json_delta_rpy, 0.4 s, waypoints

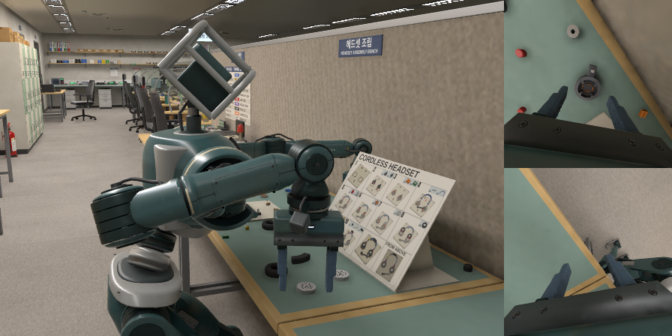R 117 -500 171, 0 0 -100, -94 35 1, 66. L 644 206 53, 0 -1 -100, 61 -79 1, 73. Base. Camera -191 -1155 517, 30 93 -21, 95 -31 0

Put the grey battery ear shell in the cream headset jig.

{"right": {"position": {"x": 0.0, "y": 0.0, "z": -0.1}}, "left": {"position": {"x": -0.1, "y": 0.9, "z": -34.7}, "rotation": {"roll": 0.0, "pitch": 0.0, "yaw": -0.5}}, "base": {"forward": -0.1, "left": 0.1, "turn_left": 0.0}}
